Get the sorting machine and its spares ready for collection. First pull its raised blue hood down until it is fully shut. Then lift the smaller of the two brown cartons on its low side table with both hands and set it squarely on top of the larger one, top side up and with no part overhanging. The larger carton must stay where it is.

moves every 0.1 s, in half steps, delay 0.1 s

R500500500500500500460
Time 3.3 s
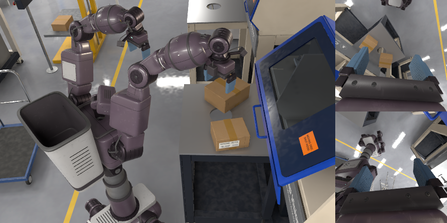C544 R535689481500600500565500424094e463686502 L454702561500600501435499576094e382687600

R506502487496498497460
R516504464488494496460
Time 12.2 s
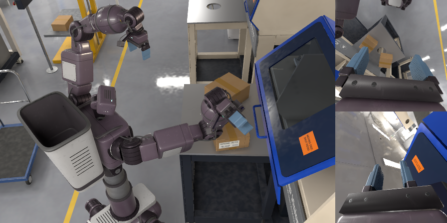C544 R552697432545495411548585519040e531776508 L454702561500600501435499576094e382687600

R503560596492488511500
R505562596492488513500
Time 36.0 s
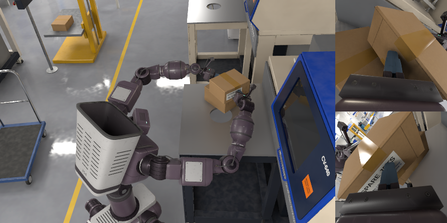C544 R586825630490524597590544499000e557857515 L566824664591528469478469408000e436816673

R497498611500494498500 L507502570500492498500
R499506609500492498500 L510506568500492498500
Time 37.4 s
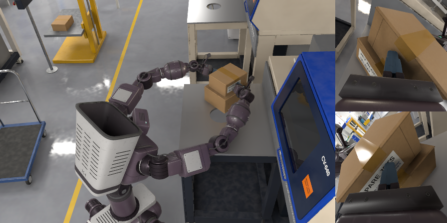C544 R590834657485525596591542503000e548851547 L566833688594527481489469405000e438826674

hold
R490504511 L508508487
R493504505 L503508492502504502500
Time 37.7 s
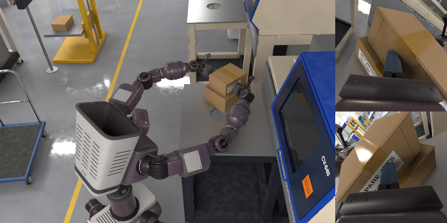C544 R590834657485525596591542503000e548851548 L566833688594527481489469406000e438826674

R501504496 L496508501
R508504485 L488508510
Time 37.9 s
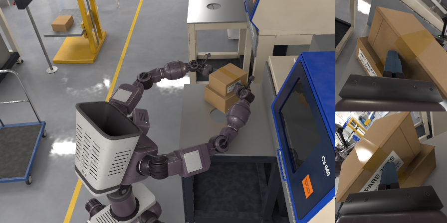C544 R590834657485525596591542503000e548851547 L565833689594527480489469405000e438827674

R521496469e514496476 L476498525
R532478450e518488464 L457476540
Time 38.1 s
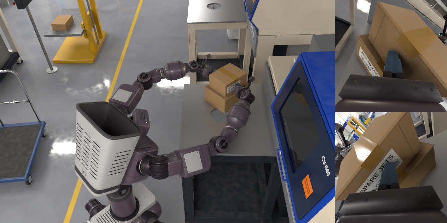C544 R590836656484526595590542504000e548852547 L565835689594528479488469406000e438827675

R532462434e519484456 L441460541
R531458428e519484454 L433454540
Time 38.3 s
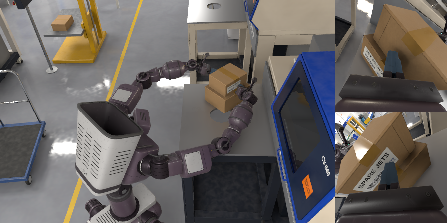C544 R594834652484526595591542504000e550851543 L561833693594528479488470406000e434827677

R531452428 L434452536
R525444431 L437444529
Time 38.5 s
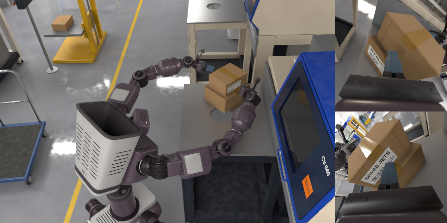C544 R597829644484525595591542504000e552849539 L554828697594527479488470405000e429824679

R515442442 L446440520
R509450455 L458448512e465468505
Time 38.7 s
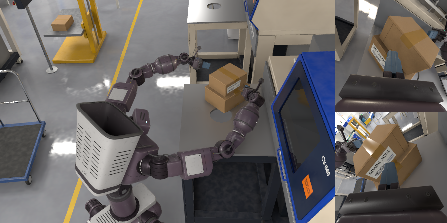C544 R600824637484526595591542504000e554848534 L548823701594528479488470405000e423821681

R506468473 L473468506e475476502
R505478483 L481478507e482484501
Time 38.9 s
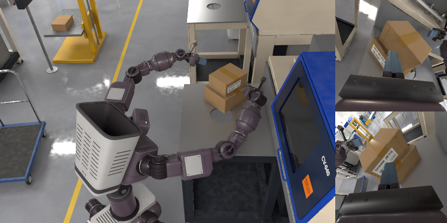C544 R601817631484526595591542504000e555844530 L543816702594528479488470405000e418817681

R502486490 L490486502
hold
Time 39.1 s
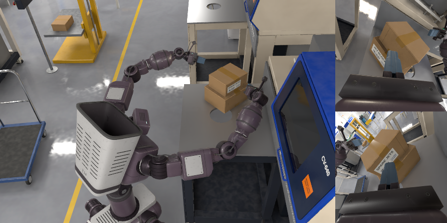C544 R601816630484526595591542504000e556844530 L541815703594528479488469406000e417817682

hold
hold
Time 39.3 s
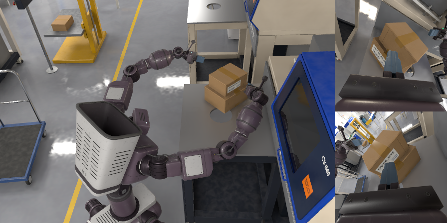C544 R601814629484526595591542504000e556843530 L540814703594527479488470405000e417816681

hold
hold
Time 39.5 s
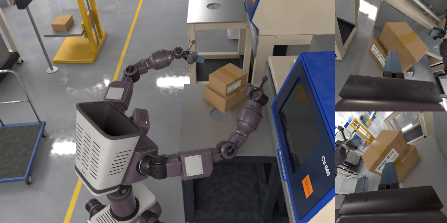C544 R601815630484526595591542504000e556844530 L541815703594528479488469406000e417816682

R498496498
R500498498 L500498500
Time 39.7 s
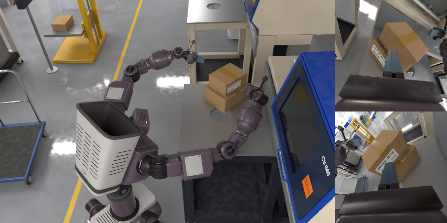C544 R601815630484526595591542504000e556843530 L541814703594528479488470405000e417816682

R500500500 L500500500
hold
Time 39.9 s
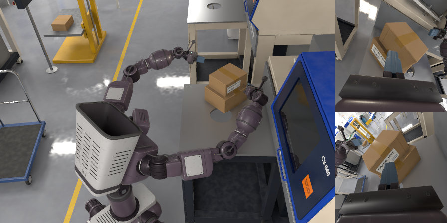C544 R601815629484526595591542504000e556843530 L541814703594528479488470406000e417816681

hold
hold
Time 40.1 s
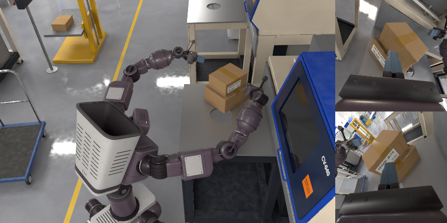C544 R601815629484526595591542504000e556843530 L541814703594528479488470406000e417816682

hold
R502502500500500500540 L502502500500500500540
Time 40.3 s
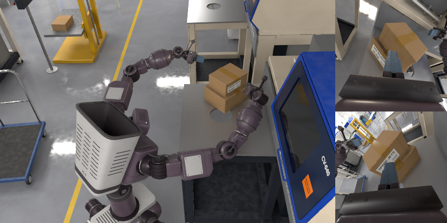C544 R601814629484526595591542504000e556843529 L540813703594528479488470405000e417816681

R500498500500500500540 L500498500500500500540
R500498500500500500540 L500498500500500500540
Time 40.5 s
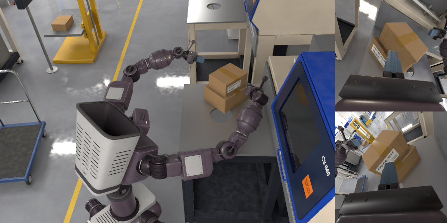C544 R601815629484526595591542504000e556843530 L541814703594528479488470405000e417816681

R500500500500500500540 L500500500500500500540
R500502500500500500540 L500502500500500500540
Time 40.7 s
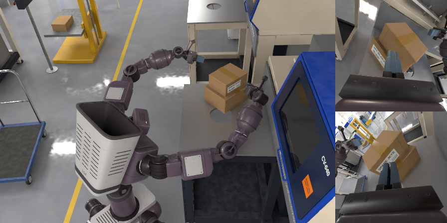C544 R601814629484526595591542504018e556843530 L541813703594528479488470405005e417816681

R500502500500500500540 L500502500500500500540
R500500500500500500540 L500498500500500500540
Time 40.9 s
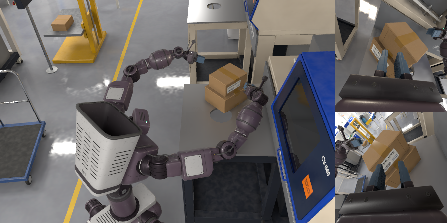C544 R601815629484526595591542504039e556843530 L541814703594528479488470406026e417816681

R500498500500500500540 L500498500500500500540
R500500500 L500500500500500500539
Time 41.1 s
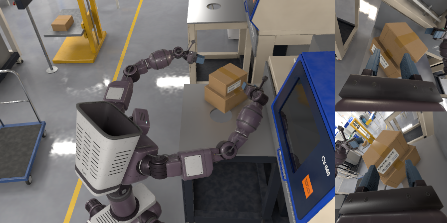C544 R601814629484526595591542504075e556843530 L541813703594528479488470405062e417816681

hold
hold
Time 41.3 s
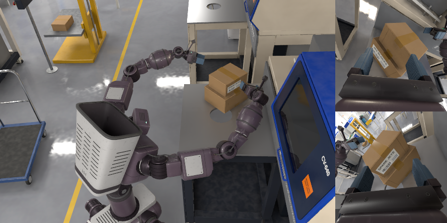C544 R601814629484526595591542504094e556843530 L541813703594528479488470405084e417816681

L500500500
hold
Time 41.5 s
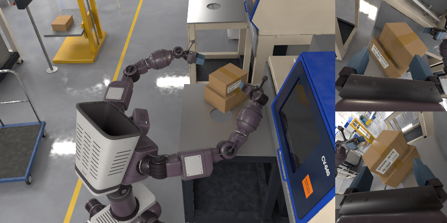C544 R601814629484526595591542504094e556843530 L541814703594528479488470405094e417816682

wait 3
R502502502 L502502500
R502504502 L502504500
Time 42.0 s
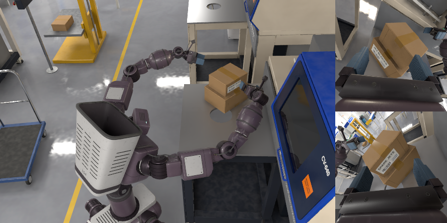C544 R601814629484526595591542504094e556843530 L541814703594528479488470405094e417816682

hold
hold
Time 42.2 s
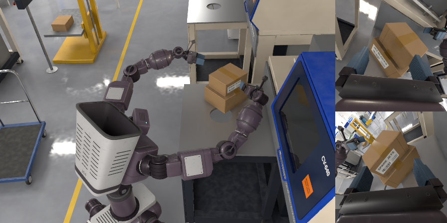C544 R601815630484526595591542504094e556843530 L541814703594528479488470405094e417816681

hold
hold
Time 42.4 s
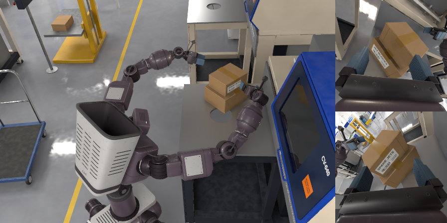C544 R601815630484526595591542504094e556843530 L541814703594528479488470405094e417816682

hold
hold
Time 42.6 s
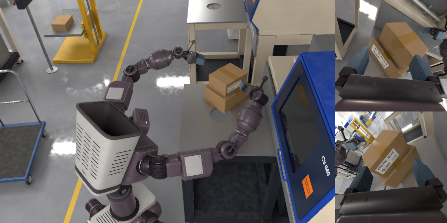C544 R601815630484526595591542504094e556843530 L541814703594528479488470405094e417816682

hold
L500500500
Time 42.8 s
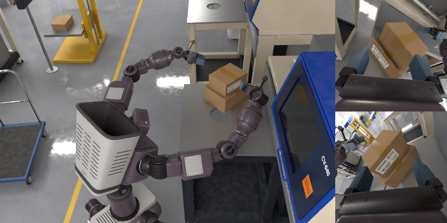C544 R601815630484526595591542504094e556843530 L541814703594528479488470405094e417816682

hold
hold
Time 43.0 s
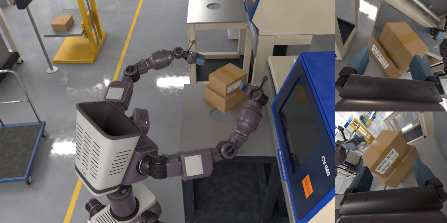C544 R601815630484526595591542504094e556843530 L541814703594528479488470405094e417816682

hold
hold
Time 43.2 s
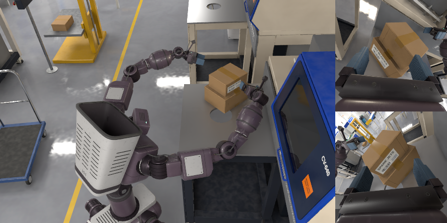C544 R601815630484526595591542504094e556843530 L541814703594528479488470405094e417816682

hold
hold
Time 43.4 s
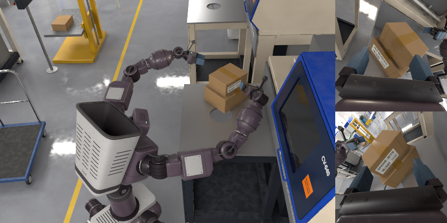C544 R601815630484526595591542504094e556843530 L541814703594528479488470405094e417816682

hold
hold
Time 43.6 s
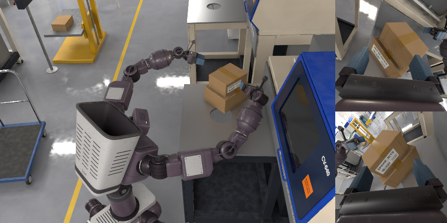C544 R601815630484526595591542504094e556843530 L541814703594528479488470405094e417816682

done
